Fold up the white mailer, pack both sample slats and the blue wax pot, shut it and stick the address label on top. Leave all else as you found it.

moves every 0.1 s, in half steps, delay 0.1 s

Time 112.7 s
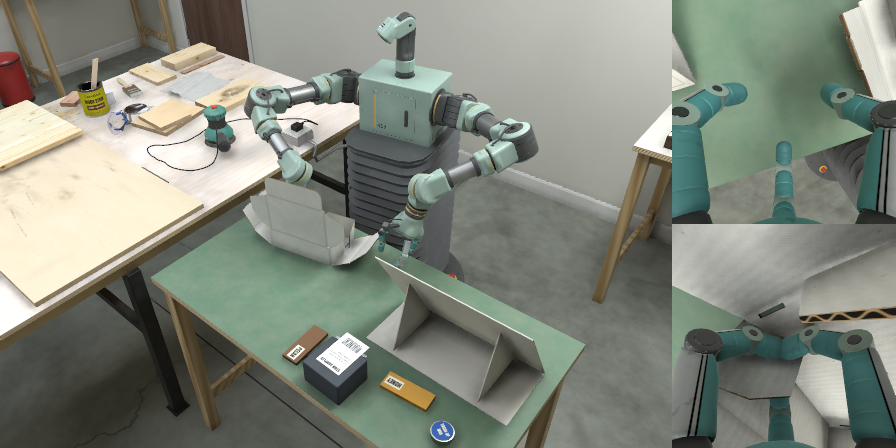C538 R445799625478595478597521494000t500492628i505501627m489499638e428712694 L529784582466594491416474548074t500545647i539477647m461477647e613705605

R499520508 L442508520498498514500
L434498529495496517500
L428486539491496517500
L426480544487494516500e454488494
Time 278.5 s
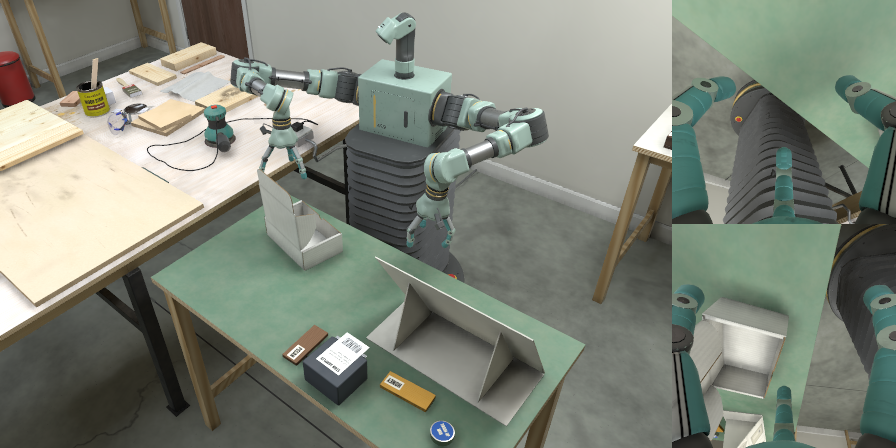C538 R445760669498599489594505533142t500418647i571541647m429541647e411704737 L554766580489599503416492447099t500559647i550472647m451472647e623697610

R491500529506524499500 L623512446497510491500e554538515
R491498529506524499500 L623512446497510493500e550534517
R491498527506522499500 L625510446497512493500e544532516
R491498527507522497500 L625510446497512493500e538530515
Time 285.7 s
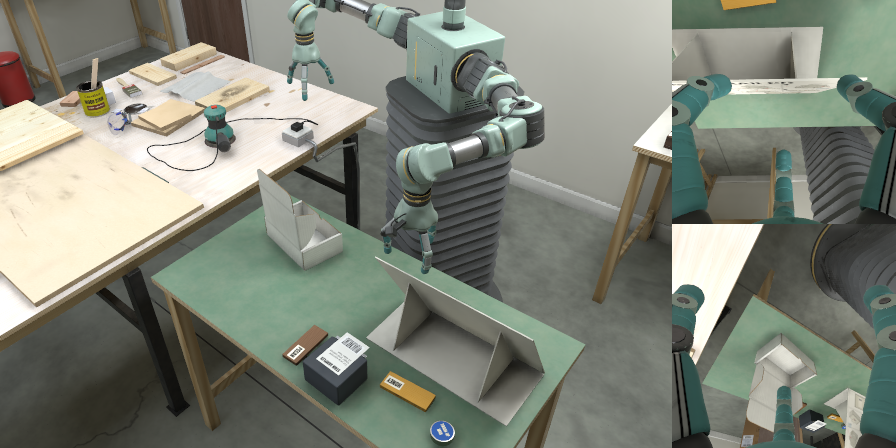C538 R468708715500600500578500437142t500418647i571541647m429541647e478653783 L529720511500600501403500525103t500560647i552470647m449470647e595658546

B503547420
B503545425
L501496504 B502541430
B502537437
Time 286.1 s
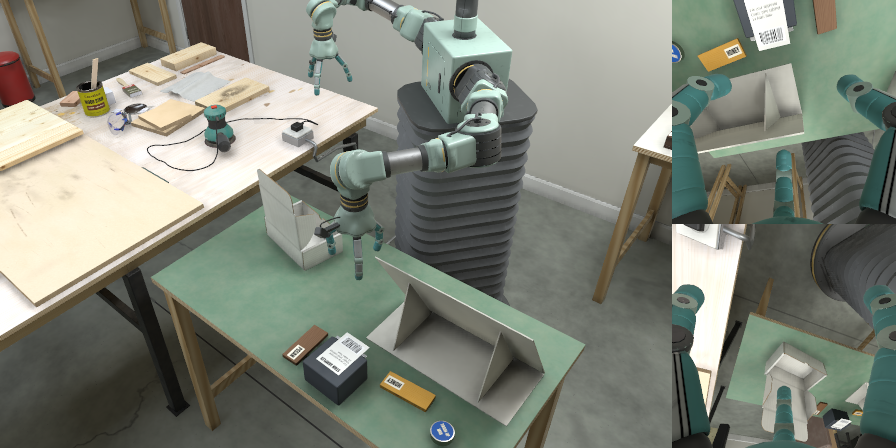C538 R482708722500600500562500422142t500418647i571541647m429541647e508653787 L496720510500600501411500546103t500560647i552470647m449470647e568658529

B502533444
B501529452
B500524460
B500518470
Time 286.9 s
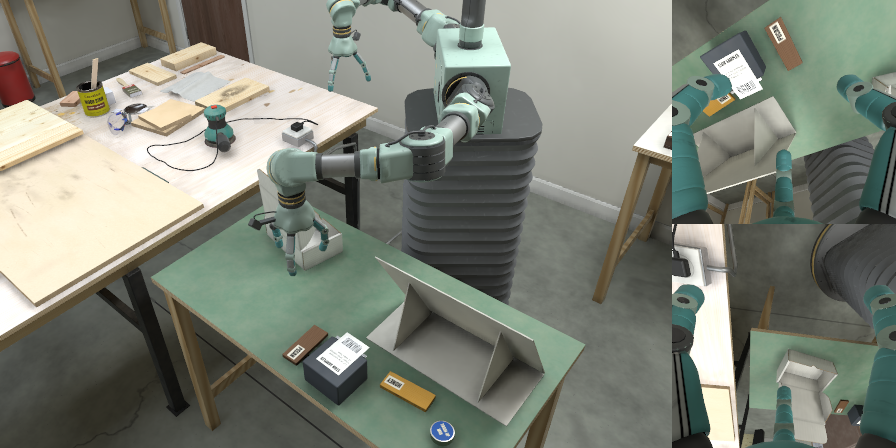C538 R496708725500600500545500411142t500418647i571541647m429541647e538653783 L466720515500600501422500563103t500560647i552470647m449470647e537658518

hold
hold
hold
L500538502
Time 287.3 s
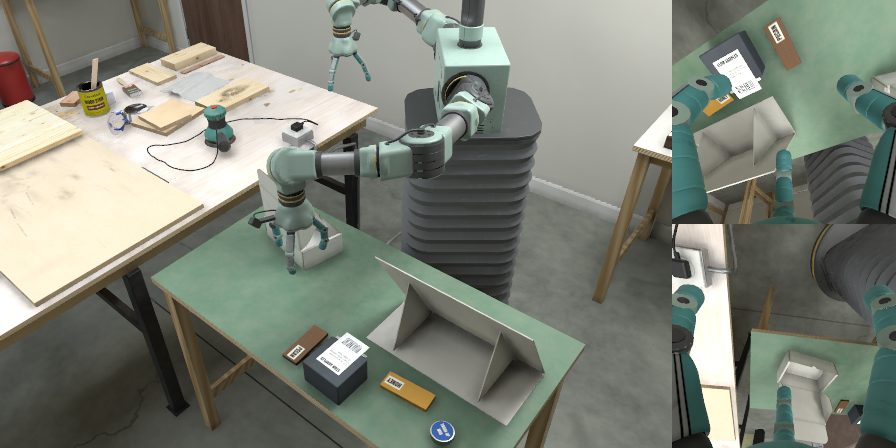C538 R496708726500600500545500411142t500418647i571541647m429541647e538653783 L466720515500600501422500563103t500560647i552470647m449470647e537658518

L497576504500502500500
L497608508
L495616507
L495616507500502502500
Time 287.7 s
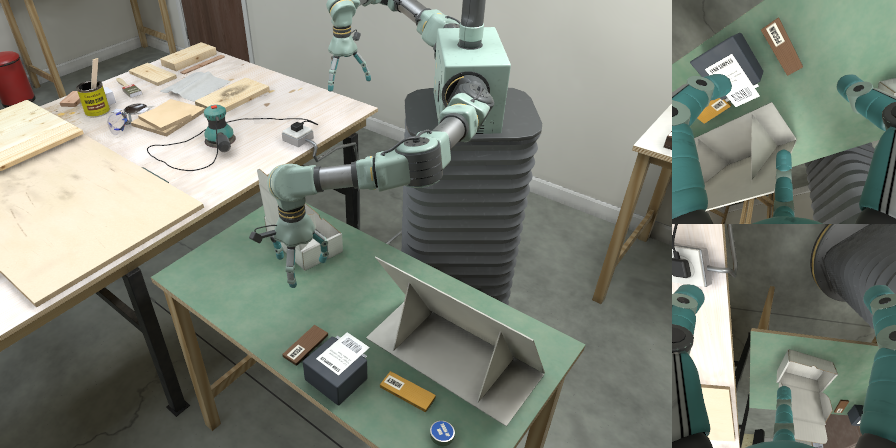C538 R496708726500600500545500411142t500418647i571541647m429541647e538653783 L465733516501600501423500564103t500560647i552471647m449470647e535662518

L495616505
R504498503 L497616506500502502500
L497616506
L497616506500502502500
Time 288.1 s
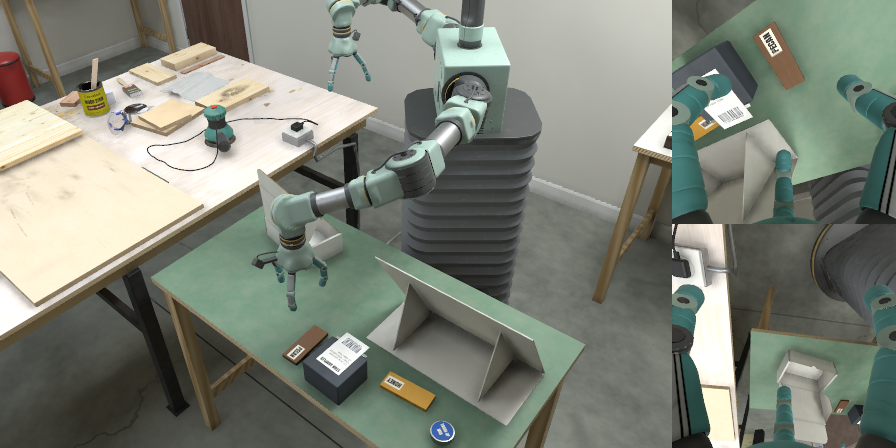C538 R496708726500600500545500411142t500418647i571541647m429541647e538653783 L464753516500600500423500564103t500560647i552471647m449470647e532671519

L495608507
L497576506
L499538504
hold
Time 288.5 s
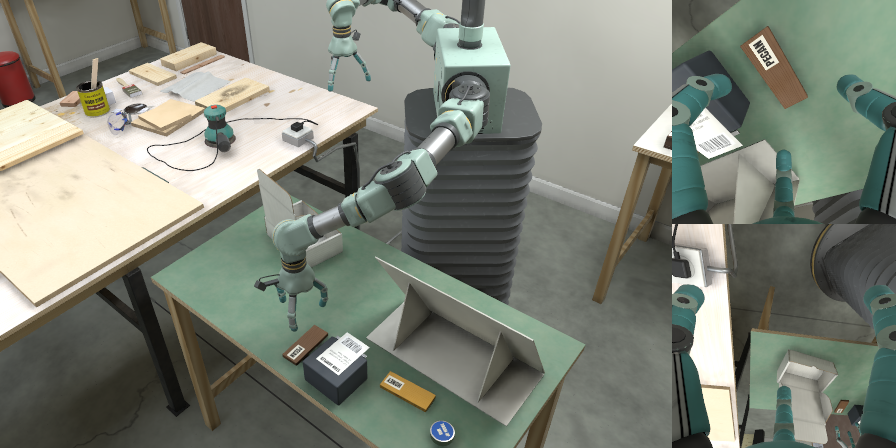C538 R496708726500600500545500411142t500418647i571541647m429541647e538653783 L463769517500600500424500565103t500560647i552471647m449470647e527680522

hold
hold
hold
L512538492
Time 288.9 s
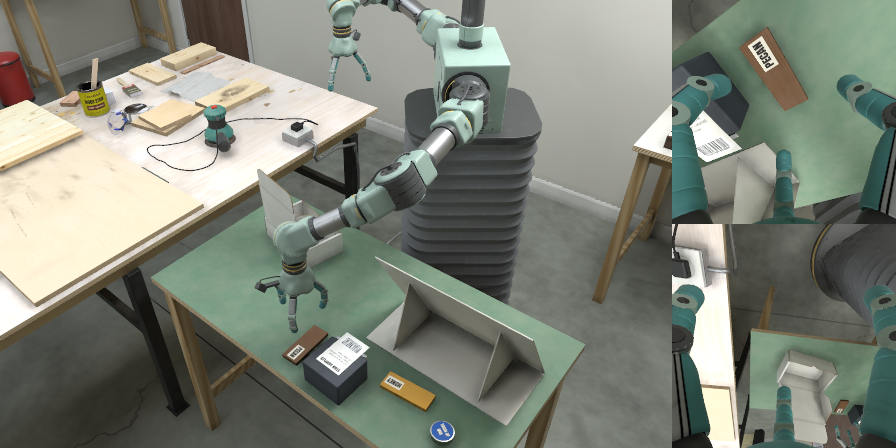C538 R496708726500600500545500411142t500418647i571541647m429541647e538653783 L463771517500600500424499565103t500560647i552471647m449470647e526680523

L517580483500498500500
L524612478500496500500
L520614479500496500500t500497500i497501500m502501500
L516600487t500493500i494503500m506504500
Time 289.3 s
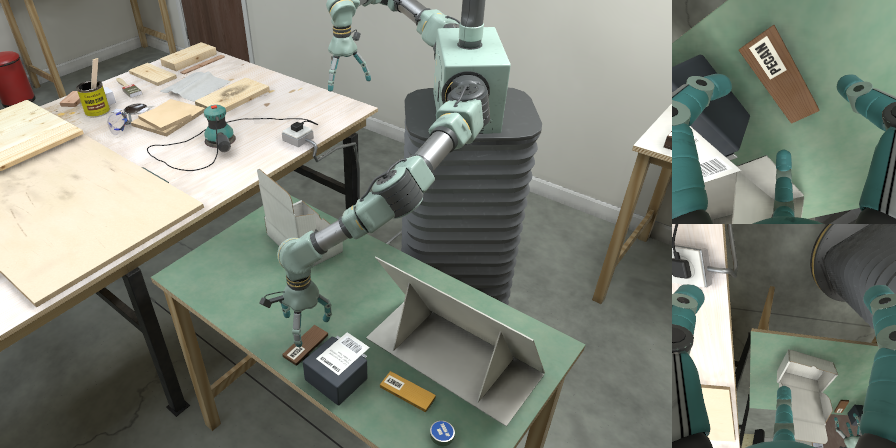C538 R496708726500600500545500411142t500418647i571541647m429541647e538653783 L465784514500600501423500564103t500560647i552471647m449470647e525686524

L509582493t500495500i498501500m502501500
L506558499t500490500i493504500m508505500
L504536501t500492500i490505500m510506500
L504518503t500493500
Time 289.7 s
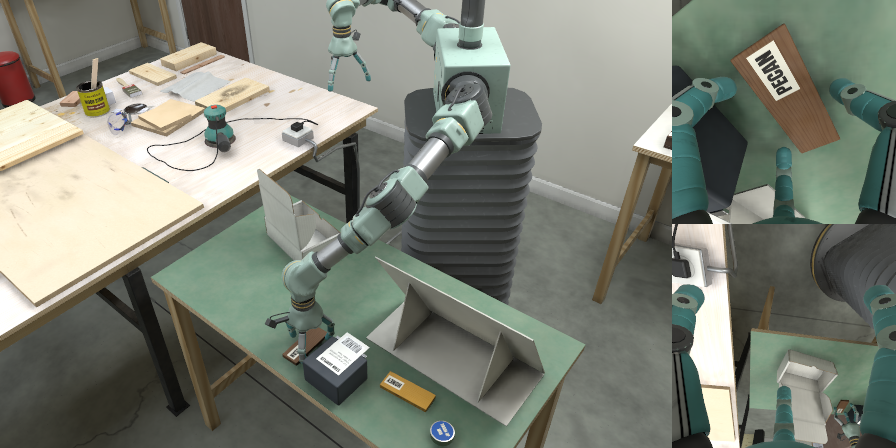C538 R496708726500600500545500411142t500418647i571541647m429541647e538653783 L466798513500600501423500563089t500551647i546473647m454473647e522698529

Lt500494500i490506500m510506500
Lt500489500i490506500m510506500
Lt500488500i490506500m511506500
Lt500495500i489506500m507504500
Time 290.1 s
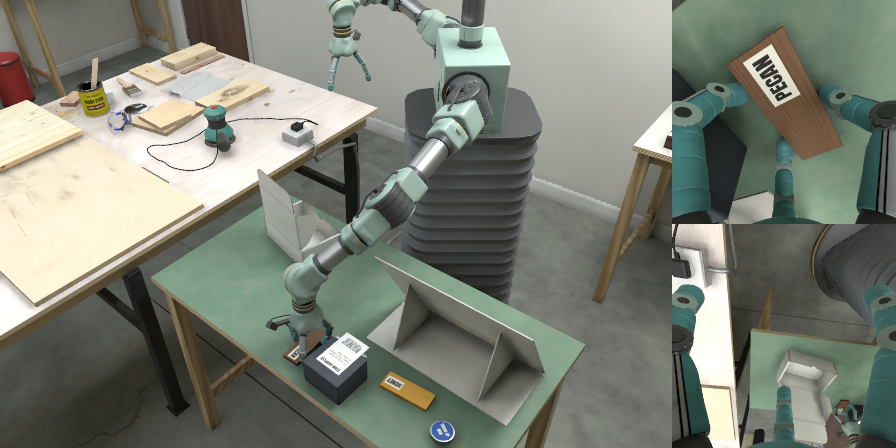C538 R496708726500600500545500411142t500418647i571541647m429541647e538653783 L466799513500600500423500563070t500544647i538478647m464479647e522700530

L502500502500498500500t500502499i489507499m499500499
Lt500486496i485510495m516511494
Lt500472491i474518487m530519486
Lt500461485i468521480m538524478
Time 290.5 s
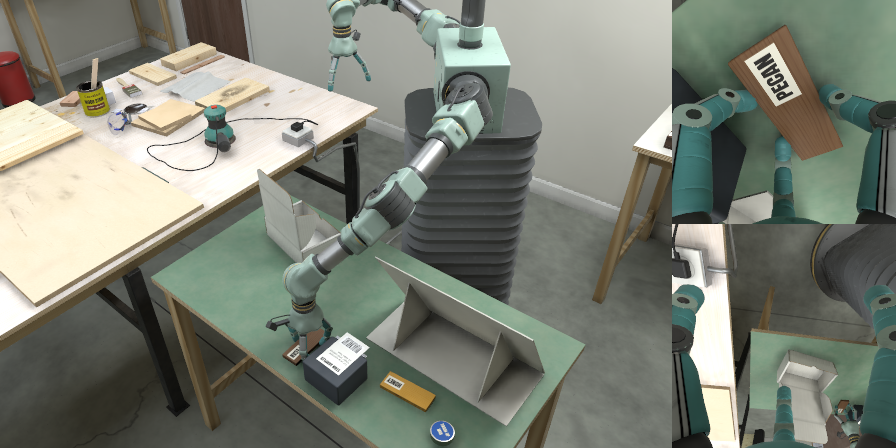C538 R496708726500600500545500411142t500418647i571541647m429541647e538653783 L466800513500600500422500563057t500542646i526481646m472481645e521700530

Lt500462485i476522485m526524483
Lt500459483i486523489m513525489
L504494503t500461485i494524493m505526493
L504484503i497525494m503526493
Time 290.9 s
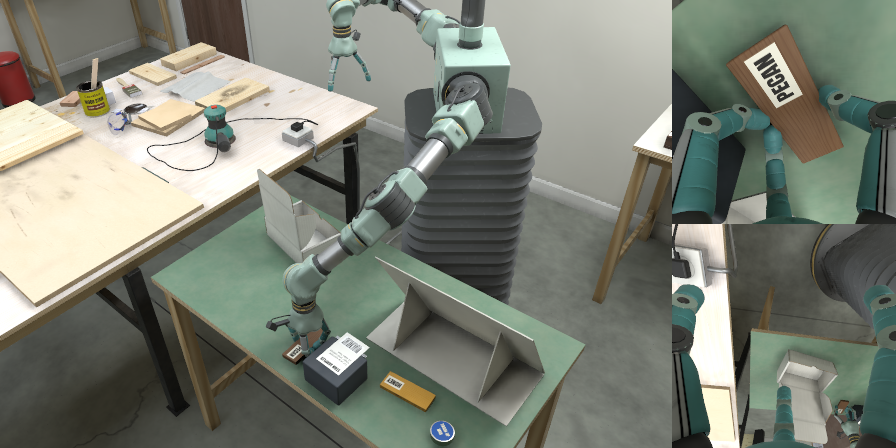C538 R496708726500600500545500411142t500418647i571541647m429541647e538653783 L466800513500600500422500563038t500542646i510483640m492482640e522700530

L504468503m502527492
L502440500t500461484i498526492m501528491
L504412503i499526492m500529492e511434471
L504390501i501527493m499529492
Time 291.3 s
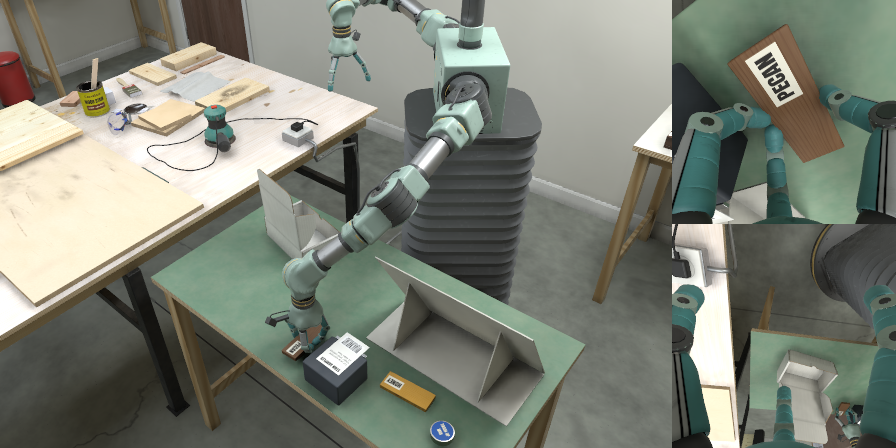C538 R496708726500600500545500411142t500418647i571541647m429541647e538653783 L466794513500600500422500563038t500543647i510484641m491483641e523696528

L504384503i502527494m498529493
L504414501i503527494m497529493
Li504527494m496529493
hold
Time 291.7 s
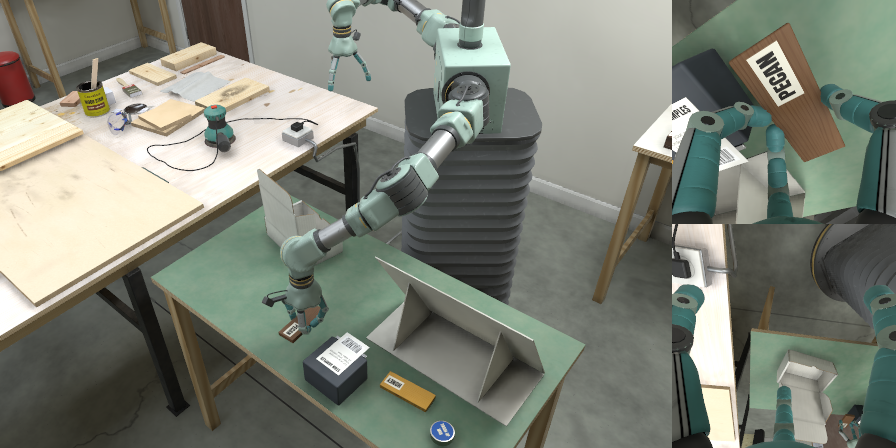C538 R496708726500600500545500411142t500418647i571541647m429541647e538653783 L466779513499600500422500563038t500543646i511485641m491484641e527684522

hold
L502496502
hold
L505472509
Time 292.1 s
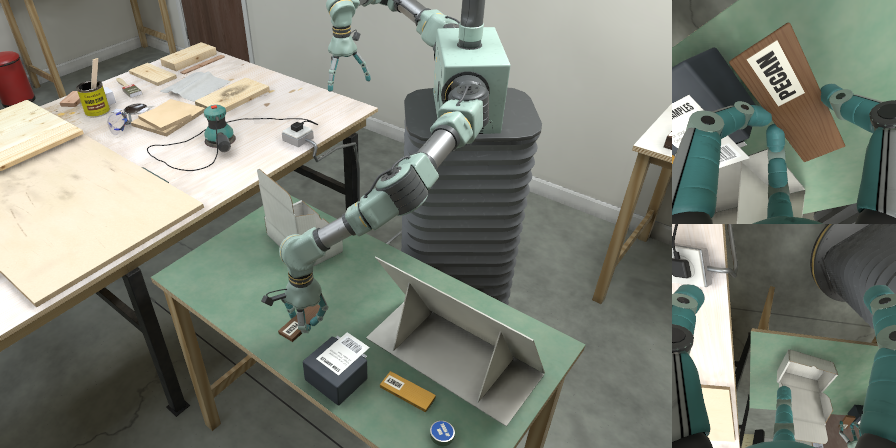C538 R496708726500600500545500411142t500418647i571541647m429541647e538653783 L466777513500600500422500563038t500544646i511485642m490485641e527683522

L505430519500496500500t500459483i504527493m495528493
L503388529500492500500
L504366535500490500500
L504360537500488500500
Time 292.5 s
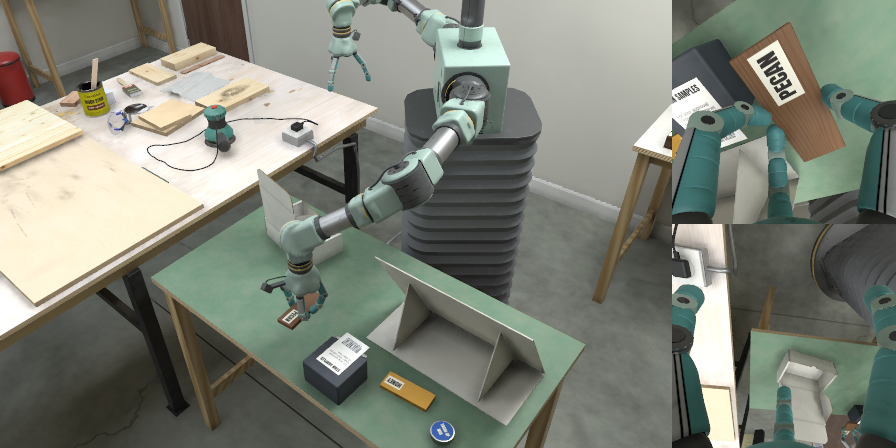C538 R496708726500600500545500411142t500418647i571541647m429541647e538653783 L466766516500600500420500561038t500544646i511485641m490485641e530678520

L504362537500488500500
L504362537500488500500t500458483i505527494m494528494
L504362537500490498500
L505366541500488498500
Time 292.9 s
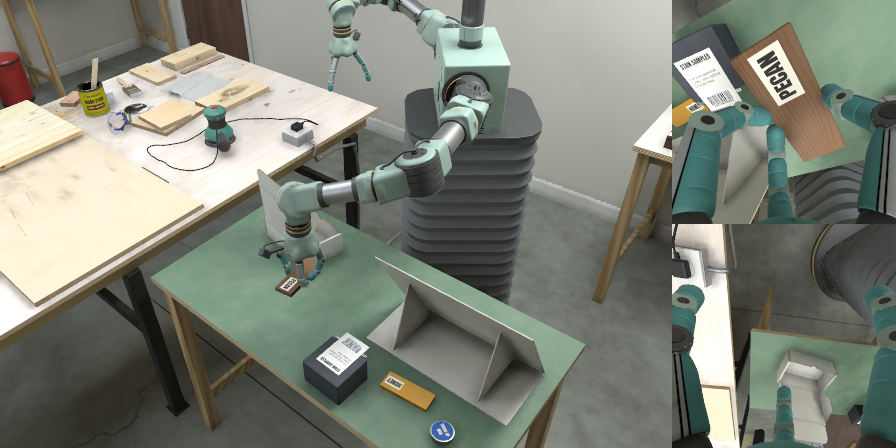C538 R496708726500600500545500411142t500418647i571541647m429541647e538653783 L467743522499600500417499555038t500544646i511485641m490485641e536669517

L504376547500486498500
L505400566500480500500e492456511
L506434594500472500500
L508466619500464498500
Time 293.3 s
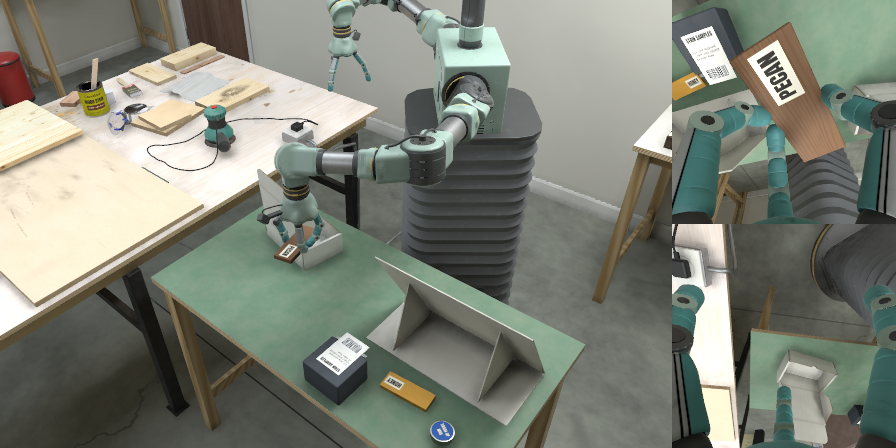C538 R496708726500600500545500411142t500418647i571541647m429541647e538653783 L467723530499600500412499547038t500544646i511485642m490485641e537661517

L510488634500460498500
L509496639500458498500
L509498639500458500500
L508496641502456500500
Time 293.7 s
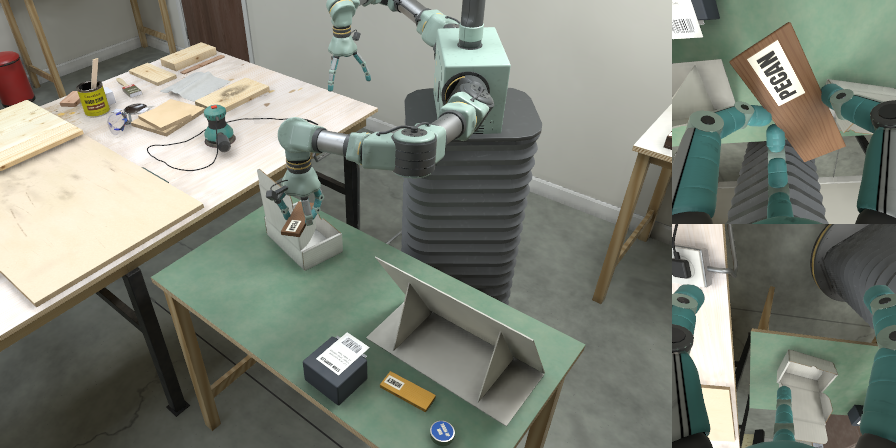C538 R496708726500600500545500411142t500418647i571541647m429541647e538653783 L468721552500600500403500526038t500544646i511485642m490485641e533658520

L509496639502456500500
L509496639502456500500e430486555
L509498639500456500500e427488561
L509498639500456500500i506527495m493528495
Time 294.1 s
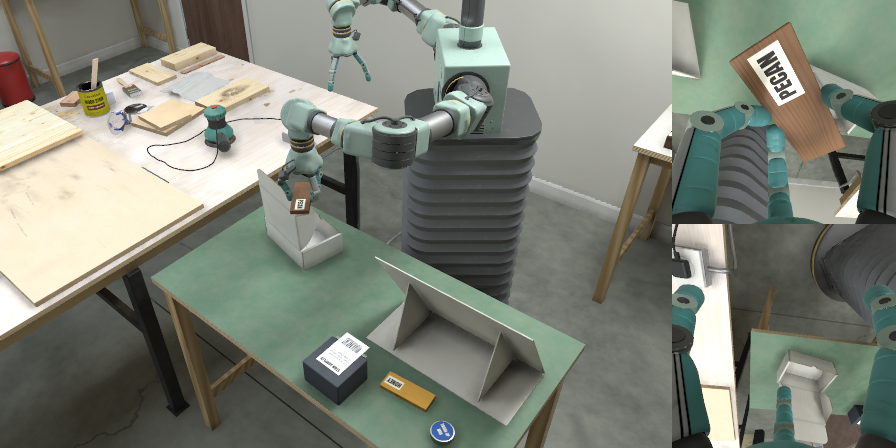C538 R496708726500600500545500411142t500418647i571541647m429541647e538653783 L469721576500600500400500501038t500544646i511485642m490485641e523657527

L510498642502456500500
L509498639502456500500
L509496639502456500500
L510504634502458500500
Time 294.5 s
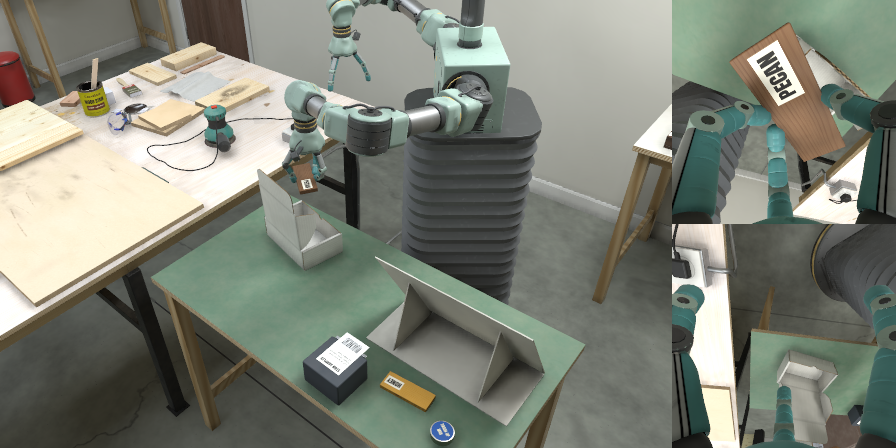C538 R496708726500600500545500411142t500418647i571541647m429541647e538653783 L470721597500600500402500478038t500544646i512485642m490485642e510656539

L509518623502462500500
L507548601500468500500
L506582574500476500500
L505610554500482500500
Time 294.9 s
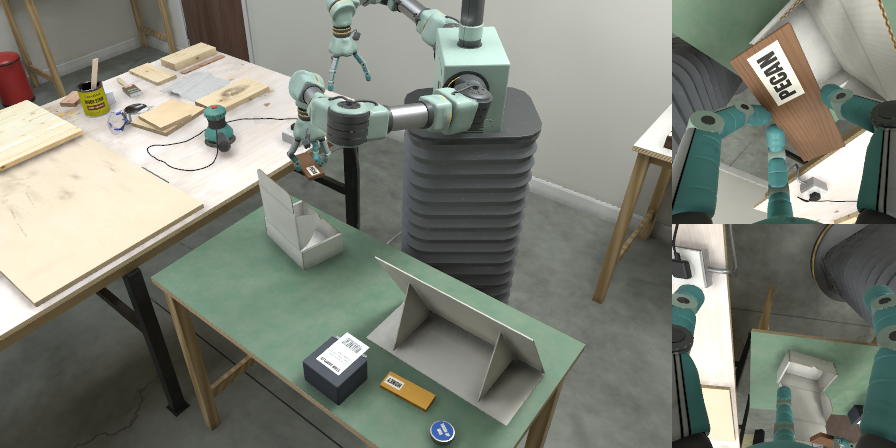C538 R496708726500600500545500411142t500418647i571541647m429541647e538653783 L471726620500600500411500455038t500544646i512485642m490485642e499658554

L505626541502486500500
L504630537502488500500
L504632535502488502500
L502630535502488502500
